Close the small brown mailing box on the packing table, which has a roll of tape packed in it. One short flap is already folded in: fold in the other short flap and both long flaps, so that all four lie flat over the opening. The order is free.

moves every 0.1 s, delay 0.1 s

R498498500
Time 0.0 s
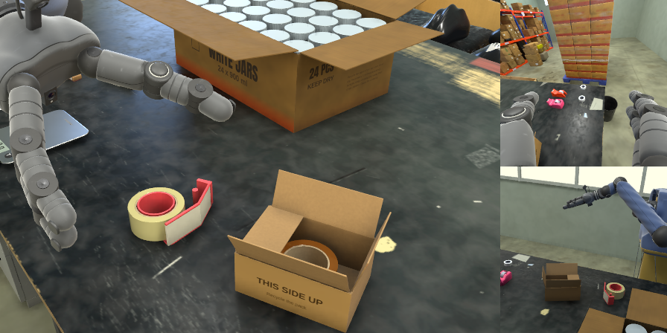C535 R477562346574541446437515424153t500408677i515590678m485590678e408576488

R509503508503499501500
R525510521508497502500
R537515530512496503500
R540516533514495503500e500487500
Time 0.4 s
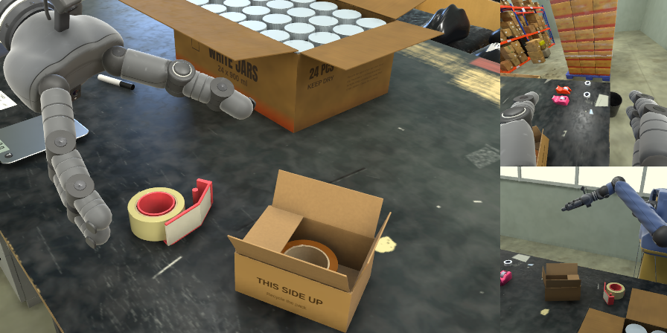C535 R484565352574546451438519424153t500408677i515590678m485590678e408575488

R541516532514495503500e495472503
R540515532514495503500e497473502
R539515532514494503500e499467499
R540518531514494503500e502468496
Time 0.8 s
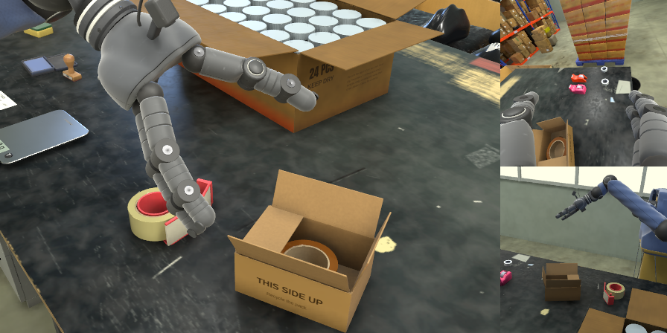C535 R502573366574558466441531425153t500408677i515590678m485590678e407567488

R541517531514494502500e501460494
R541518531513495503500e505464490
R541518531514495503500e508463487
R540520530514495503500e512468484
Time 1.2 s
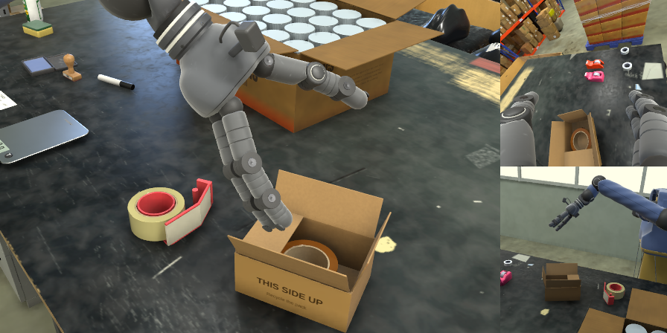C535 R522583380572567485445544429153t500408677i515590678m485590678e408548485

R540519529514494502500e516472481
R540520528514494502500e518469477
R541521528514495502500e522476474
R540521528513495503500e525487474
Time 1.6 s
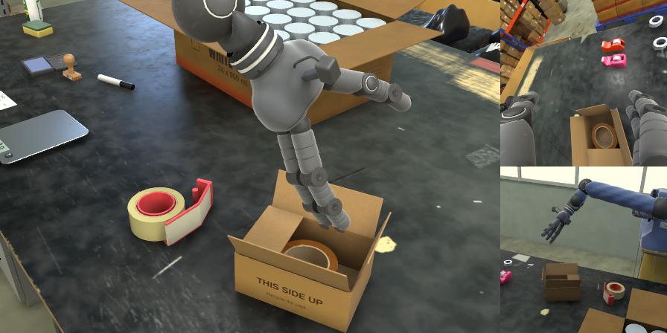C535 R538591391570571502447554434153t500408677i515590678m485590678e413539479

R538522526513495503500e525485471
R537521526513495502500e525480468
R535520524512496501500e526489469
R534520523511496501500
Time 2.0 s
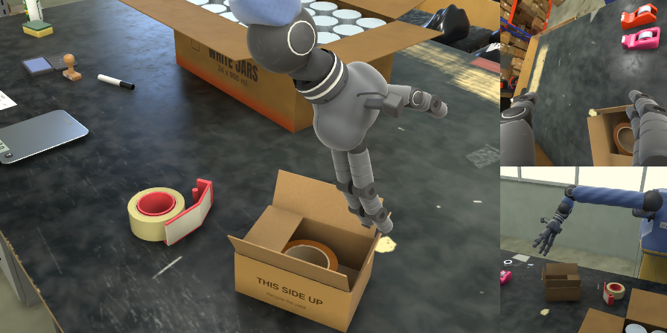C535 R554602403566572519449562441153t500408677i515590678m485590678e422531468

R532520521511496502500
R531520520511496502500
R522514514508497501500
R509505506
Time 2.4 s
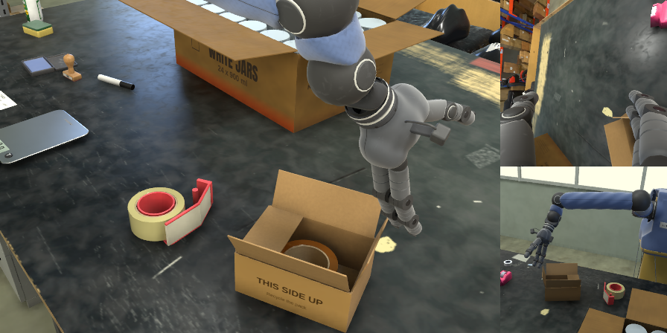C535 R568611412562571532449568448153t500408677i515590678m485590678e432532457

hold
R496496500
hold
hold
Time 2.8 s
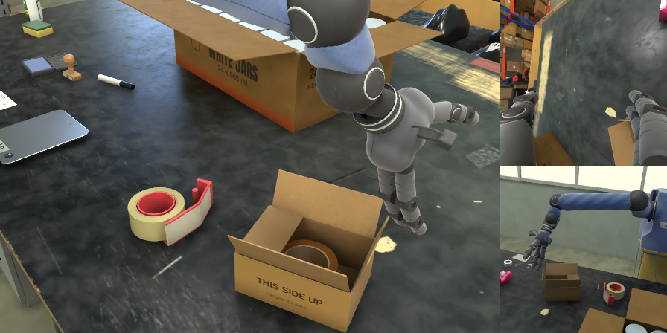C535 R569611413562570534450570449153t500408677i515590678m485590678e434532455

R500499499
R499498499
hold
hold
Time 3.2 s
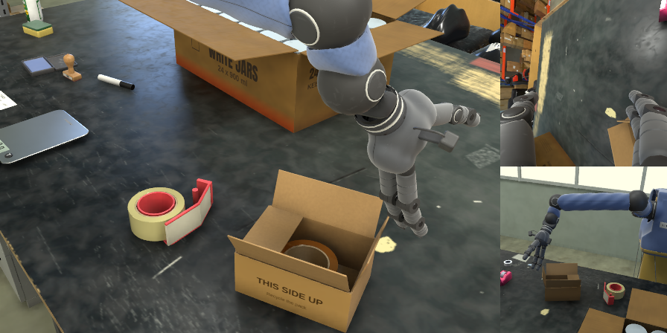C535 R570611412562570534450570449153t500408677i515590678m485590678e434533454

hold
hold
R503512497
R506526494
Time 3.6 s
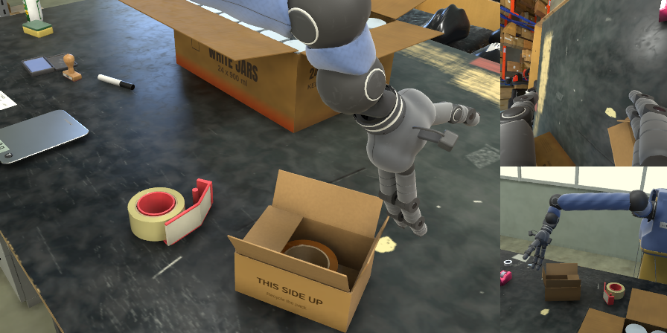C535 R570613412562570534450570449153t500408677i515590678m485590678e435534454

R498530498
R485522506
R471510514e487505519
R464501518e481499523
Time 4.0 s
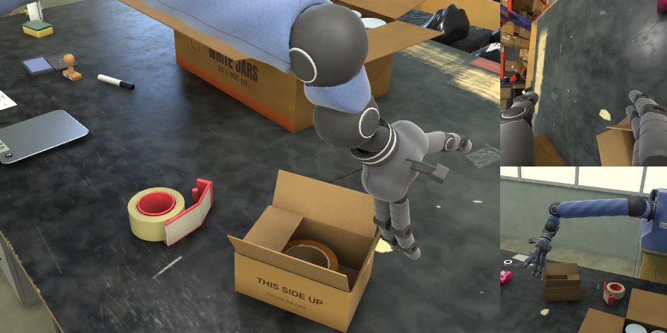C535 R568623412562570534450570449153t500408677i515590678m485590678e436539455

R464500518499500501500
R468505516
R475510512
R480513509
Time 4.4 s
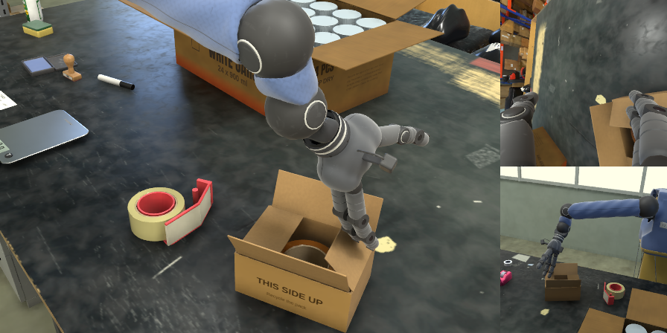C535 R554625419562571534449569448153t500408677i515590678m485590678e426538466

R487513506
R492512504
R496507501
hold
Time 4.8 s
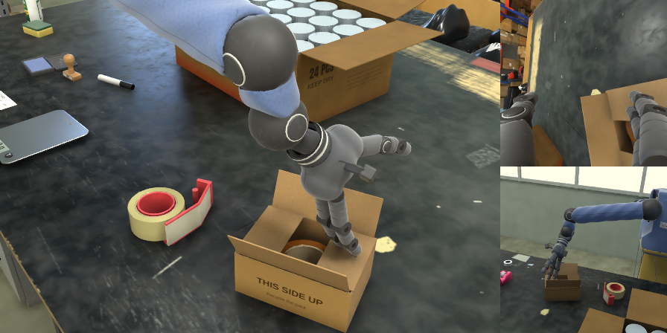C535 R550631422562571534449569448153t500408677i515590678m485589678e423541470

hold
R498499501m500502499
R496497500m500503499
R482484495500500500500
R468468489
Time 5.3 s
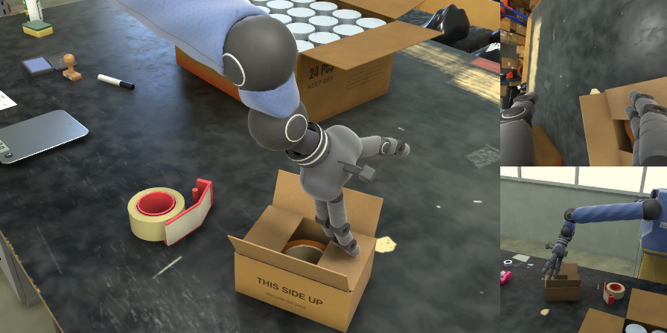C535 R549631422561571534449568448153t500408677i515590678m485589679e423541470

R460459483500500501500e489470499
R460461477m500499500e494469493
R465467468499500502500e502472485
R469475462e508473479
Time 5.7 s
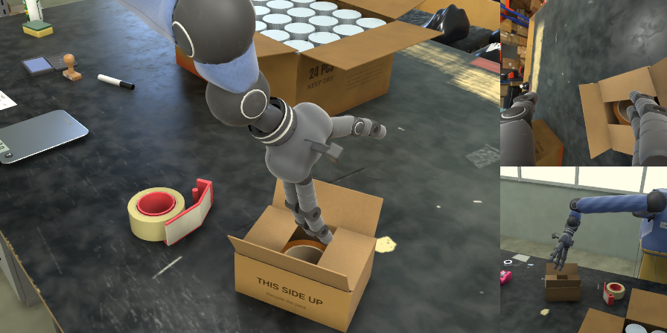C535 R535617415562572533448568448153t500408677i515590678m485591678e418530471

R475487459e512466469
R479499462500499502500e513459462
R486516474e512464463
R493527489e511477471
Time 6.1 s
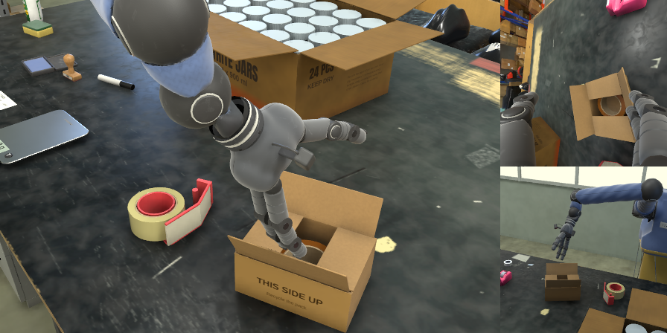C535 R524612399560573532447567447153t500408677i515590678m485590678e420515460

R501528508e506497491
R507519521e501511508
R512508531e494515519
R514498534500501499500e490512520
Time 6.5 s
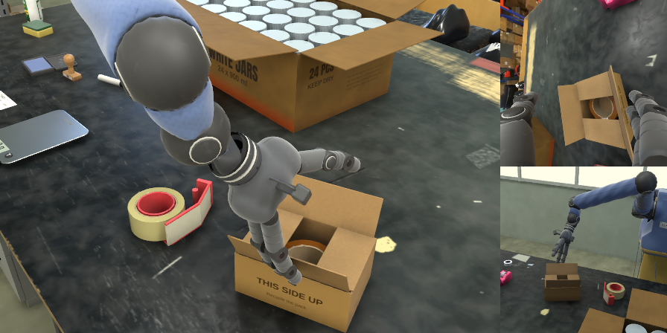C535 R525623400559573533447567447153t500408677i515590678m485590678e422510455

R514498532
R512504529
R510510523500500499500
R508512519
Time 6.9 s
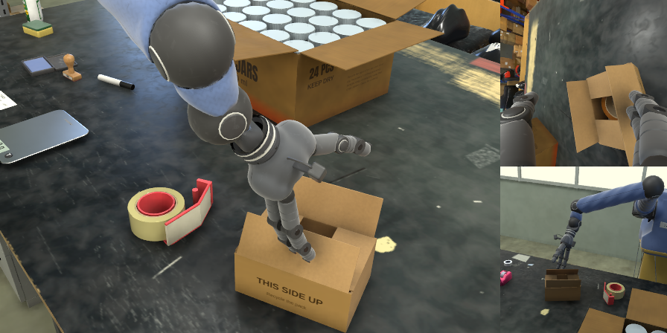C535 R531625413560573533447567448153t500408677i515590678m485591678e418515463

R504512511
R500511506
R499506502
hold
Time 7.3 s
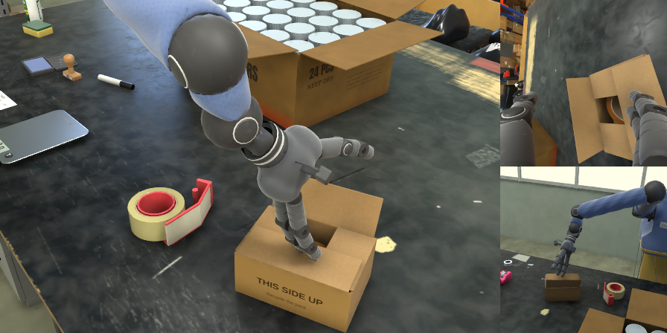C535 R534630419560573533447567447153t500408677i515590678m485590678e418520466

R499500500501500499500m500501500
hold
R500498503
R506484515m500502500
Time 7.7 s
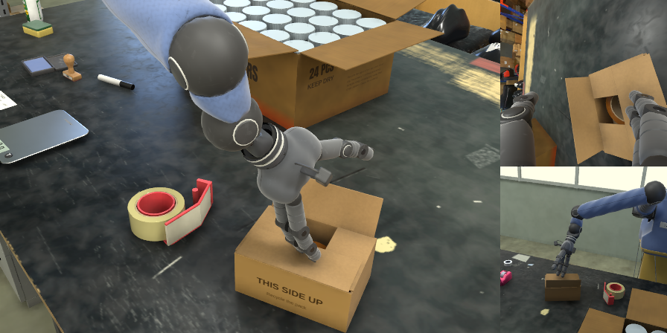C535 R534630419560573533447567447153t500408677i515590678m485590678e418520466

R512468528501500498500e485490508
R515458536e481487510
R516459538501500498500m500499500e483491510
R518466541e486497510
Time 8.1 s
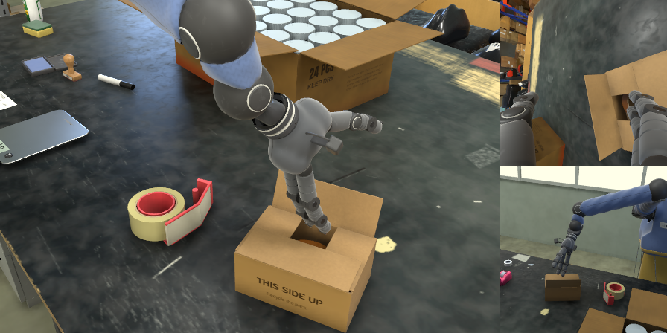C535 R539619430561572534448568448153t500408677i515590678m485592678e410515470

R520474542501500498500e489502510
R519488541e494509510
R516503537e498515510
R513517530e503521509
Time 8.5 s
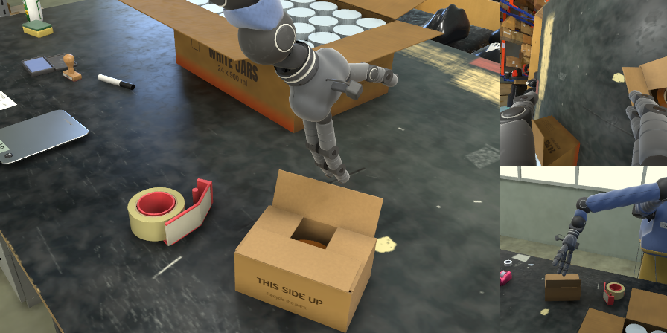C535 R548611447562571534449569449153t500408677i515590678m485591678e406517474

R509524523501500498500e505523508
R503528510e508522505
R496527497e509518502
R489515482500501500500e508508498
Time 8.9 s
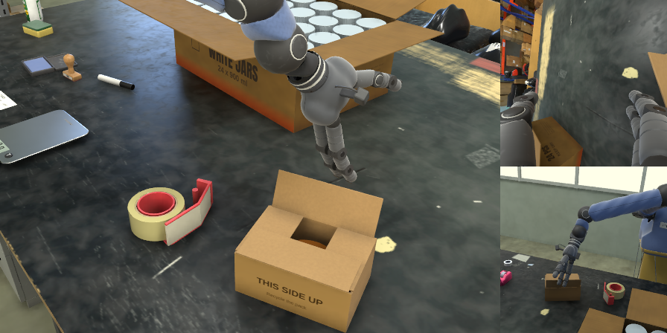C535 R552620455562570535450570449153t500408677i515590678m485591678e407523477

R484502471e507499494
R481493465499500500500e508493490
R481494464
R483499467499500501500
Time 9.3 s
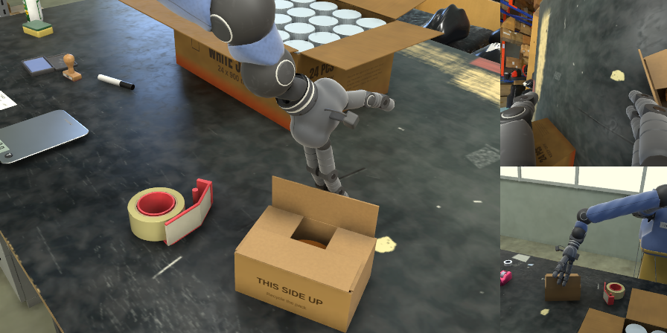C535 R547623445563570534450570449153t500408677i515590678m485591678e408522475

R485505471
R487510477
R490512483500499501500
R493513489
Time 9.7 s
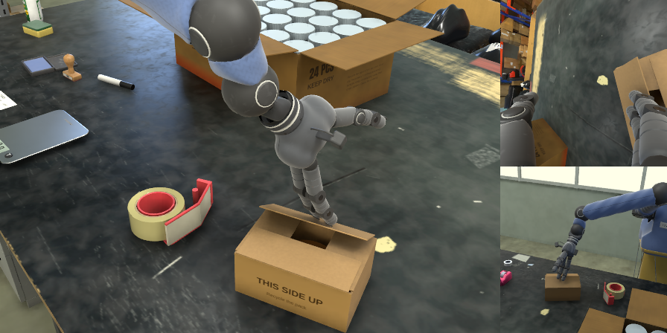C535 R541626433562571533449569449153t500408677i515590678m485591678e411521472

R496512494500500501500
R497507498
hold
R499501501
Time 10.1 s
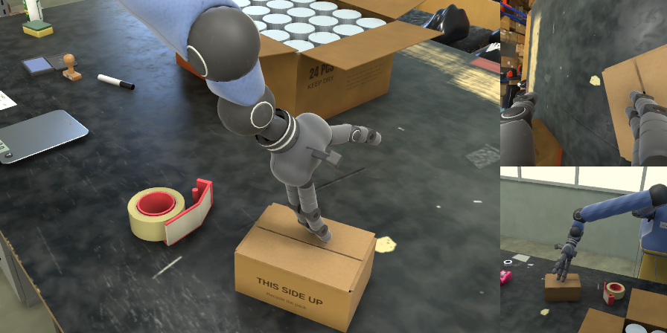C535 R539630429561572533448568448153t500408677i515590678m485588679e414523471

Rm500504498
R498497500m500505498
R490480496e496488497
R481460491m500506498e488474496
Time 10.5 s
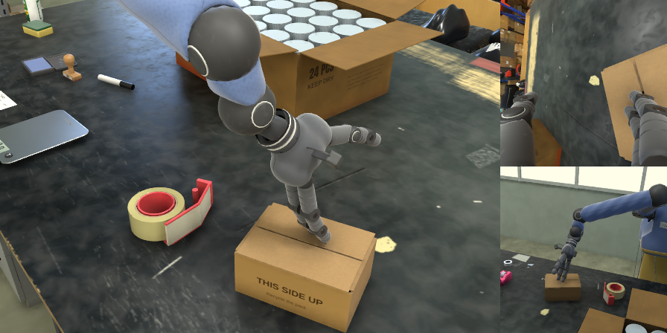C535 R539630429561572533448568448153t500408677i515590678m485588679e414523471

R472448487m500501500e483466495
R468450484m500499500
R467454483
R466458482
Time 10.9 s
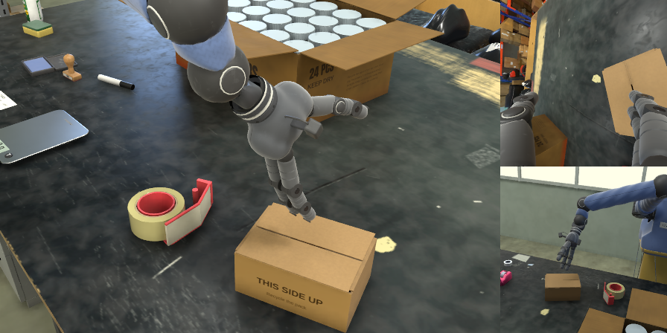C535 R529613424562571533449569449153t500408677i515590678m485592678e406510470

R465460481e483470491
R466463482e484471490
R476475488
hold
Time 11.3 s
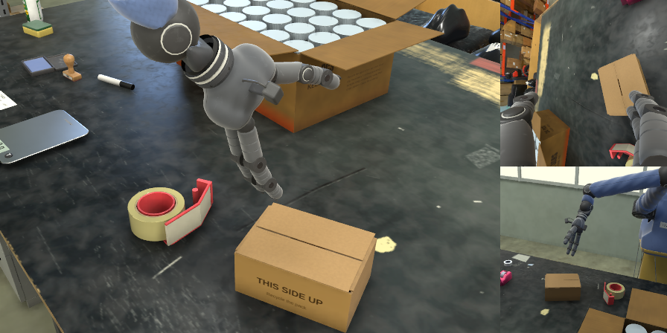C535 R515597416562571533449569449153t500408677i515590678m485591678e398497467

hold
hold
hold
hold
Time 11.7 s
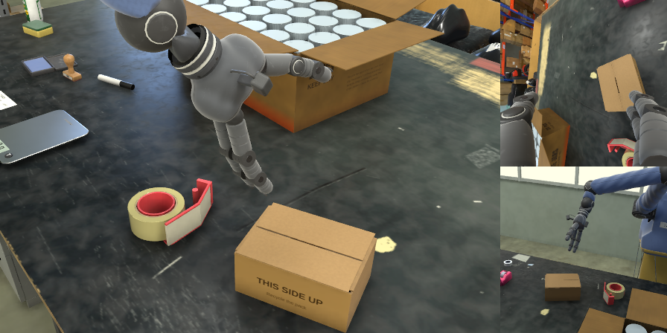C535 R513595415561571534448568448153t500408677i515590678m485591678e397495466

hold
hold
hold
hold
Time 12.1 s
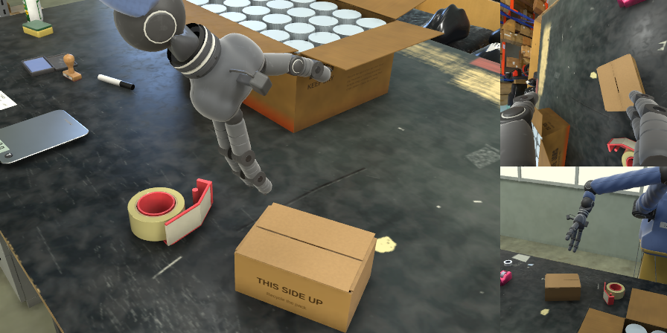C535 R513595415561571534448568448153t500408677i515590678m485591678e397495466

hold
hold
hold
hold
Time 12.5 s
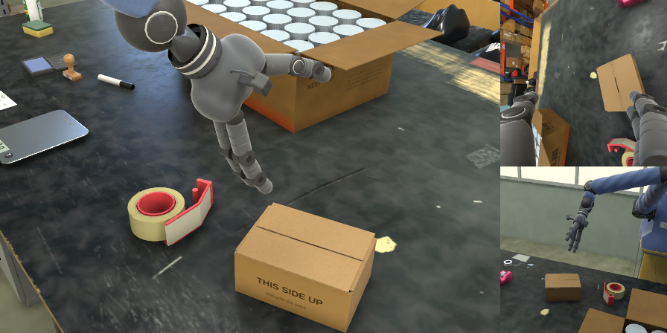C535 R513595415561572534448568448153t500408677i515590678m485591678e397495466

hold
hold
hold
